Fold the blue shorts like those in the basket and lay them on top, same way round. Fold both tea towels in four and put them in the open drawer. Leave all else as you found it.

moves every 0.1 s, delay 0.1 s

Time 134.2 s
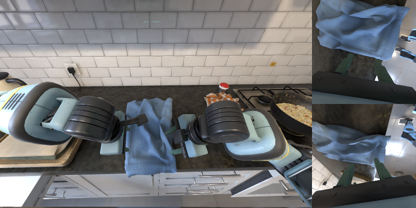C542 R513595304458587528523539411057e601587285 L475594309509593535510534407060e393549295 E500542

R502501503505487489500 L508498523497489491500
R502501503505486489503 L508499522497489491503
R502501504505486490500 L508499523498489491500
R502501504505486489500e496485509 L508500524497488491503
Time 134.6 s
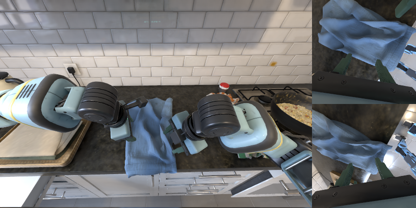C542 R514595306468591526547539421060e599582289 L478593319516593533529527408066e393551295 E500542

R501501505505487489500e497479511 L509499524497488490500
R501501505504487489503e499474511 L509499524498489490500
R502501504504486489500e500473510 L509500525498489491500
R502500504505486489500e499473510 L510499526497489491505
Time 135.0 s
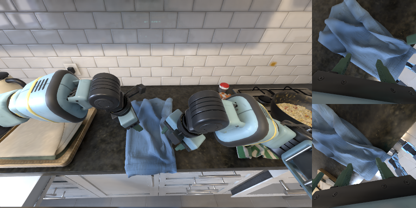C542 R515596308478594526568534435063e598572294 L482593330524592532548518414069e395554296 E500542

R502501505505487490500e496480508 L510500525497489491500
R501501505504487490500e493486507 L510500525497489491503
R501501505504486489500e493483507 L510499526498489491500
R501501505504486489504e495478506 L510499527498489491500
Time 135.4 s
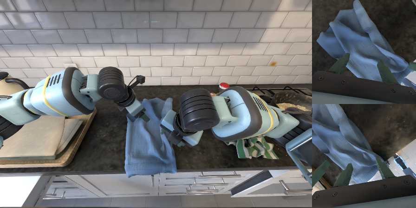C542 R515596310488595529585525453063e596564297 L487593341530590532564506423077e399556298 E500542

R501501504503487492500e498484504 L511500527500490494500
R500502504500488495503e500493501 L512501527502491497505
R500504504498488497500e501499500 L513504527502491499500
R499503504499488497500e501498500 L515503528503491498500
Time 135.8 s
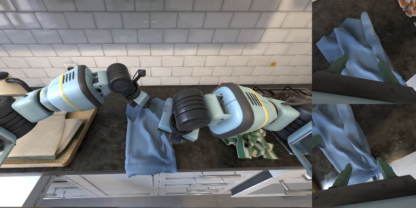C542 R516597312493595530594516471069e595559298 L491594353532587537575501434082e406558301 E500542

R499506503499488496500 L518508527503491498500
R499505504499488497503 L519508527503491499504
R499506504498488497500 L521509527502491499500
R500507504499488496500 L523510528503491499503
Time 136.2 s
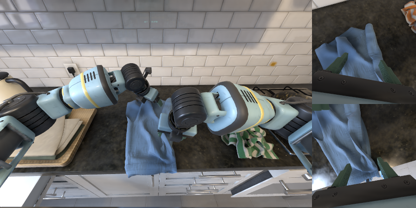C542 R515599313493596526599511489072e595559298 L499597364528585544583501444086e419559305 E500542

R499508504499488496500 L524511528503491499500
R499508504499488497504 L524512527503491498500
R499509504499488497500 L525513527503491498500
R499509504499488496500 L527514527503492499504
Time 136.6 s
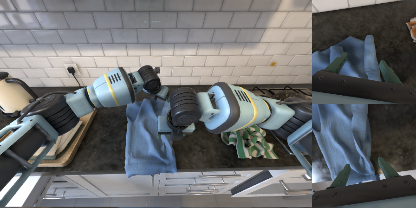C542 R515602315493597523600505507076e595560298 L510602376524583550590501456089e435562306 E500542

R499509504498488496500 L528514528502492499500
R499508504499489497500 L526513527502492498500
R500505503499493498500 L516508516502495499500
R500502501 L506502505502498500500
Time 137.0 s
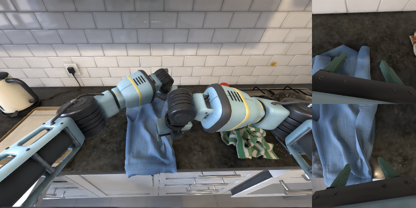C542 R514606317495598520597500524076e593560299 L521608387519581555594500467093e455562304 E500542

hold
hold
hold
hold
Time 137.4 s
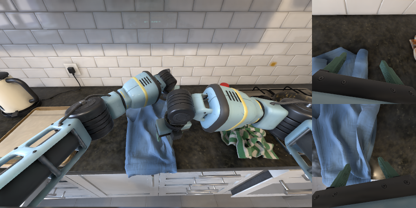C542 R515606317495598520597500524076e593561299 L522608388519581556595500468093e456562304 E500542

hold
R501500500
hold
hold
hold
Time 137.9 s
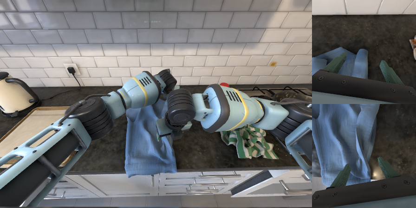C542 R515606317495598520597500524076e593561299 L522608388519581556595500468093e455562304 E500542

R499500500 L499500500
R498500500 L498500500 B500498500
R496500500 L496500500 B500496500
R494500499 L494500500 B500494500
R492500499 L492501500e490497502 B500492500
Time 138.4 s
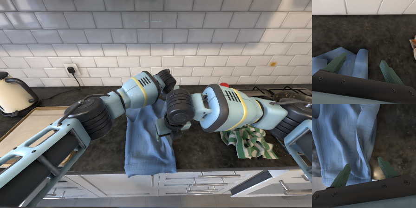C542 R514606317495598520597500524076e592561299 L521608388519581556595500468093e454562304 E500542

R490500499 L490501500e489497502 B501490500
R489500500 L489499500e487500502 B501489500
R488501500 L488501500e485502503 B501487500
R487500500 L486500499 B500486500
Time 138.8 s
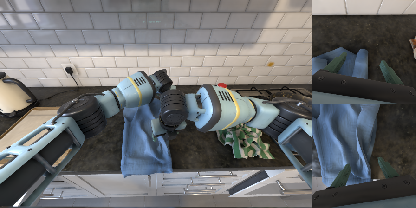C542 R509607317495598520597500524076e588561301 L516608388519581556595500468093e449562306 E500542

R485499499 L485499499 B500485500
R485499499 L485499499 B501485499
R484500499e485497504 L485501500 B501484499
R484500500 L485501500 B501484500
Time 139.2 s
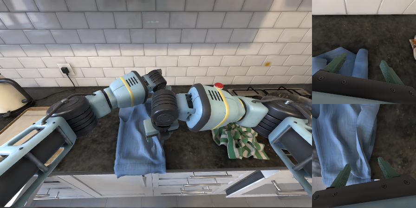C542 R503606317495598520597500524076e582560303 L509607388519580556595500468093e441563306 E500542

R485500499 L484500499 B501485500
R486500499 L485499499 B501485500
R486500499 L485500500 B500486500
R487500499 L487501500 B500487500
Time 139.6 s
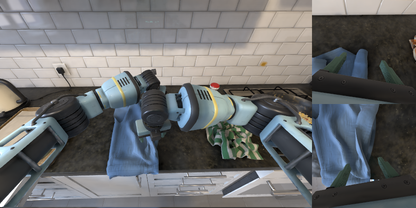C542 R496606316495598520597500524076e575560304 L503607387519580556595500468093e434563306 E500542

R488500499 L489501499 B500489500
R490500500 L490500499 B501490500
R492500500 L492500500 B501492500
R494500500 L494500500 B500493500
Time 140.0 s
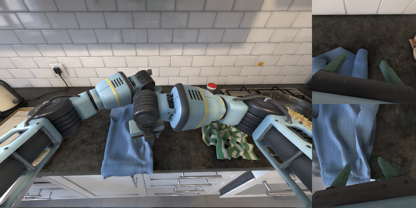C542 R491606316495598520597500524076e570560305 L498607387519580556595500468093e430564306 E500542

R496500500 L496500500 B500495500
hold
R499500500 L499500500
hold
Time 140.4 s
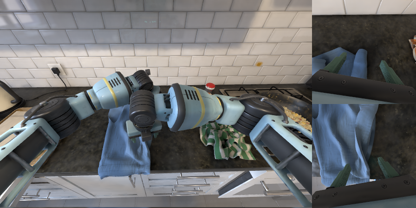C542 R490606316495598520597500524076e569560305 L497607387519581556595500468093e428564305 E500542

hold
hold
R500501500 L501501500500500500506
R499505502 L503504500
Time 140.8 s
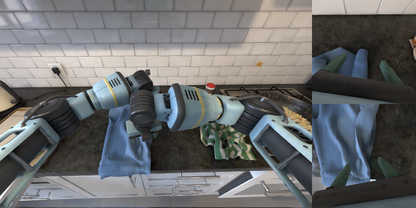C542 R490606316495598520597500524076e569560304 L497608387519581556595500468093e428564305 E500542

R499509505 L505507499500500500506
R499511505 L505509499
R499511504500500500497 L505510499499500500506
R499511503 L504510499
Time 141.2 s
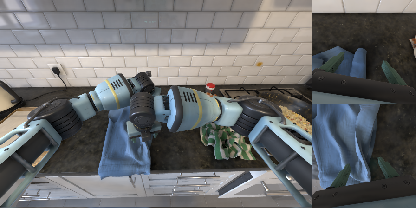C542 R489610318495598520597500524076e568563304 L498611387519581556595500468110e431566305 E500542

R499511502501500501500 L502510499
R500512501 L501511500
R500513500 L501512500
R500513500 L500513500
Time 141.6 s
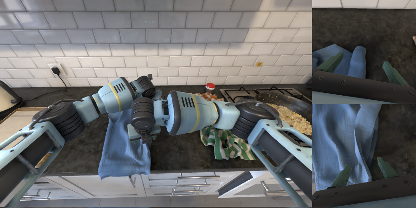C542 R489615319495598521597500524073e569566303 L499615387519581556595500468110e432568305 E500542

R500512500 L500513500
R500510500 L500511500
R500507500500500500490 L500507500500500500495
R500503500 L501504500501500500500
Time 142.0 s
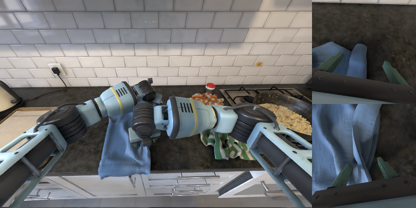C542 R489620319495598521597500524072e569568303 L499620387519581556595500468110e433570304 E500542

R500501500500500500486 L503501499501501499491
L506501499501501499500
R500500500500500500490 L508500499502501500495
L510500498502501500500
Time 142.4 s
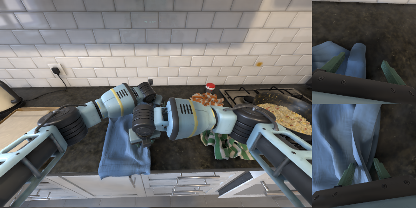C542 R489621319495598520597500524045e569568303 L501621386520580557594500467096e433571304 E500542

R500500500500500500490 L511500498501501499496
L513500498501500499500
R500500500500500500489 L514500497502500500495
L514500497502501500500
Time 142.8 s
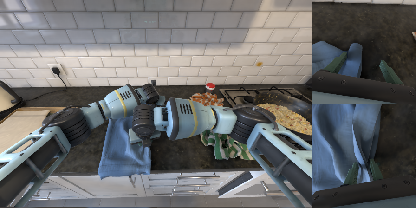C542 R489621319495598520597500524025e569568303 L506621385521578558594500466087e437572304 E500542

R500500500500500500490 L513500497501501499495e507497501
L513499498501501499500
R500500500500500500497 L512499498502501500495
L511501498
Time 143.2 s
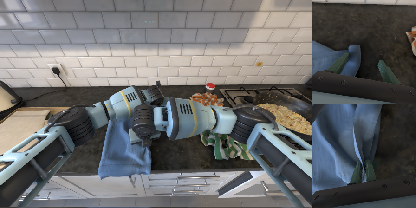C542 R489621319495598521597500524006e569568303 L512621384522577560594500465077e440571304 E500542

R500500500500500500497 L510501498500500500494
L510500499
L510501498500500500495
L510501498
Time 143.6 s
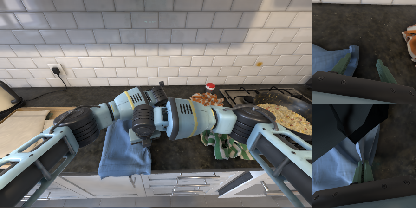C542 R489621319495598520597500524003e569568303 L517621383522577560594500465066e444572304 E500542

L509501499500500500494
L510500499
L510500499
hold
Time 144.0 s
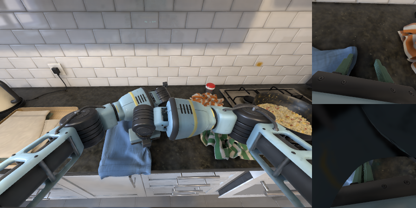C542 R489621319495598520597500524003e569568303 L521622383522577560594500465060e448572303 E500542

hold
hold
L500500500
hold
